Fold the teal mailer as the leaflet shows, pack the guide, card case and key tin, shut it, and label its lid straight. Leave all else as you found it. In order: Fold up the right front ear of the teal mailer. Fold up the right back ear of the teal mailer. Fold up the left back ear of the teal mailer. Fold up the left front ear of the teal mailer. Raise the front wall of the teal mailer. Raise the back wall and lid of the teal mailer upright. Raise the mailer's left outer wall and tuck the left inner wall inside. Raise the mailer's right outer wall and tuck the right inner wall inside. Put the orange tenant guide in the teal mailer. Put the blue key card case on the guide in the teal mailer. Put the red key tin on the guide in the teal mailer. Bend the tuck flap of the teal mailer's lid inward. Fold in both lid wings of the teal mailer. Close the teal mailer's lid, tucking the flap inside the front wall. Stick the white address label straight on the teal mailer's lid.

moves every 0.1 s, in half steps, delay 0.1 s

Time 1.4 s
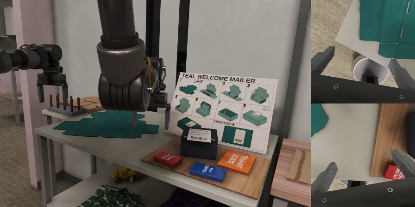C512 R497566448500600500597500474110e484518371 L388557494500600500597500474110e366511420

hold
B505500503
B518500510
B535501519
B546501525
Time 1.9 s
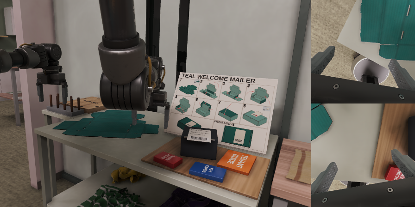C512 R496565452500600501597500476110e484518375 L387556496500600501597500476110e366511422

B547501525
R499504508 B539501521
L497496493 B524500514
R499492486 L499490486
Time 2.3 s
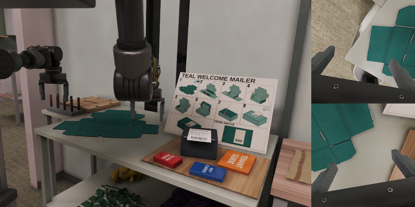C512 R492567478500600499598500483110e486518397 L380558515500600499598500483110e365511436

hold
hold
hold
hold
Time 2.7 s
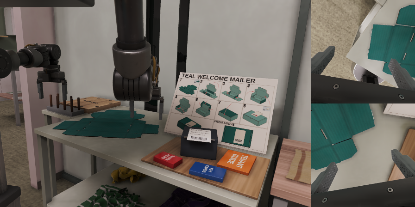C512 R492566476500600501599500483110e486518400 L380556512500600501598500483110e364511438

hold
hold
hold
hold
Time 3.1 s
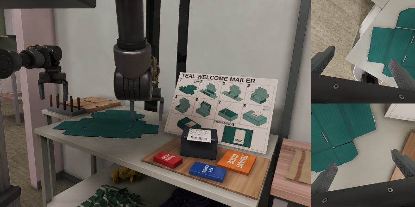C512 R492567478500600500599500483110e486518400 L380557514500600500598500483110e365511438

hold
hold
R495496495518504489460 L518498499533498510460
R487490481535508478460 L538488491563496520460
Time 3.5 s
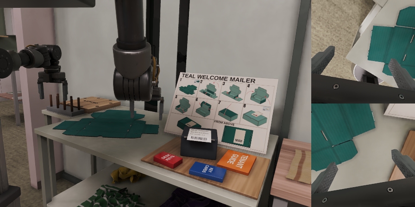C512 R492566477500600500598500483110e486518400 L380557514500600501599501483110e365511438

R483486470539508477460 L547484476568498519460
R486486475532506483500 L541482477555500512461
R488492486527504489460 L533492488543500510500
R489496494523504488500 L531496498539500509500
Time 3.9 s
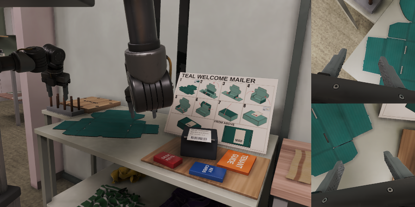C512 R489564472516595525597490476067e500521385 L389553510487589544597520489055e343514431

R489496494523504488500 L531498498537500507500
R488494488524502492500 L536496490535502500500
R485494483523500494500 L541498485531506498500
R481494482523498494500 L546498484529506495500
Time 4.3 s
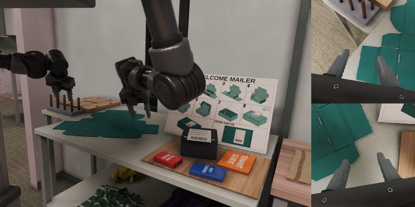C512 R487563471522590537595488473056e514517385 L394553510485578561597524493055e333506442

R483496485523498494500 L547500488527506495500
R490516486524494500500 L558522507521510484500
R496540491524486511500e562452526 L585552526512520468500e530518489
R498542491513484517500e535486476 L593560527496518465500e533548455
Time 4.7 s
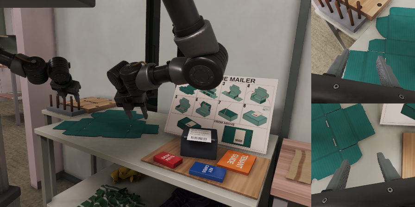C512 R485564469523582552596490473056e532506395 L405555509494567574598518492055e336495455

R504520491495488515500e508516436 L580546517482510474500
R512500490482494511500e478538419 L564532508472504485500
R520494493476496510500e451550426 L555530508467500490500
R524502492474496507500e429554444 L555534508463496493500
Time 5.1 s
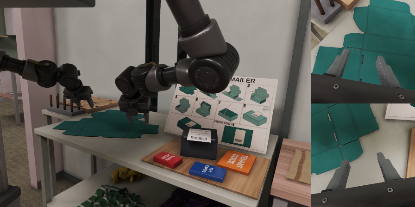C512 R486568467512585551598498480056e535506387 L420564513510574566599501485055e344504448

R528520491475498505500 L567542502451490503500
R525536488479498504500 L575552491445486510500
R516542493487500504500 L561558487460490509500
R509536498 L532558490
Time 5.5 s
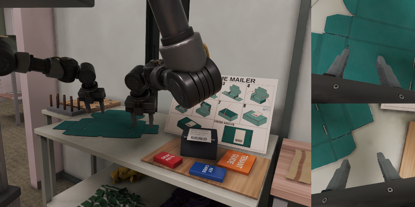C512 R490572465507592538598500481056e522515380 L432572513504591541600499492055e367506444

R502522500498500500500 L507540497
hold
hold
hold
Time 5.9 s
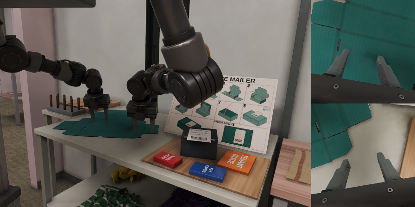C512 R491576465507593536598500481056e523514380 L435579512503593537600499493055e377503445

hold
hold
L500500500
L500500500
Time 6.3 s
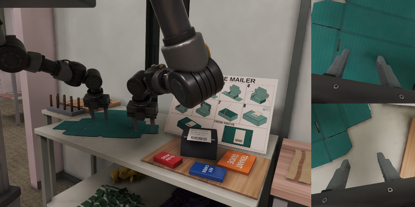C512 R491576465507593536598500481056e523514380 L435579512503593537600500493055e377503445

hold
hold
hold
L500518500
